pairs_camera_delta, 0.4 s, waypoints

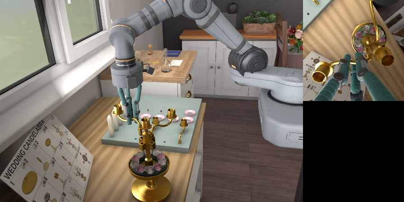R -67 64 964, 7 90 43, 97 3 -22, 13. Camera 746, -7 -90 -43

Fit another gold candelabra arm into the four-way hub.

position x=+2 y=+2 z=+1 rotation rx=-0.2 ry=+0.2 rz=-0.2 grip=-7
